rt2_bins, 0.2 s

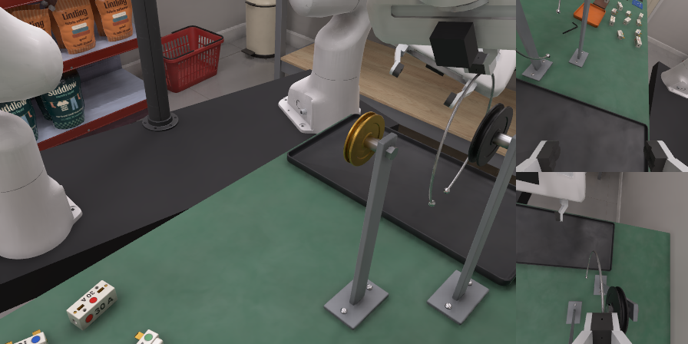R 571 89 320, 6 49 -87, 94 27 22, 0. L 416 216 191, 16 -77 -62, -86 -42 30, 80. Camera 852 -369 546, -67 43 -61, 54 84 0

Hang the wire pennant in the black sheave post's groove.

0 137 117 131 127 126 134 255 128 128 128 128 128 128 0
